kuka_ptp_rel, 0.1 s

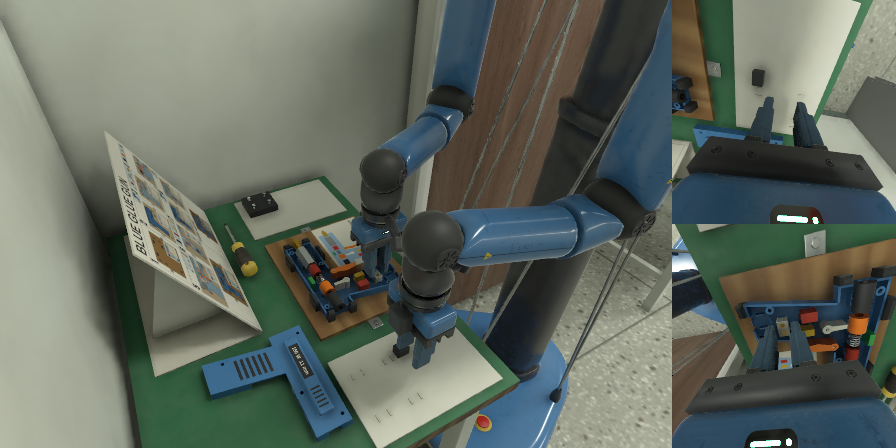R joints -36 -1 98 0 -97 120, 362 -9 829, 0 0 -100, 99 11 0, 21. L joints -1 -5 107 0 -103 8, 406 211 862, 0 0 -100, -13 99 0, 30. Torso joints 752. Base. Camera 661 542 1432, -28 -73 -62, -93 37 -1

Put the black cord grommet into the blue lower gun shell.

R: PTP_REL {A1 2.45, A2 -0.06, A3 1.95, A4 0.02, A5 -1.88, A6 -2.45}
R: GRIP(17.9)
L: PTP_REL {A1 -1.34, A2 -0.16, A3 -0.49, A4 -0.02, A5 0.63, A6 1.34}
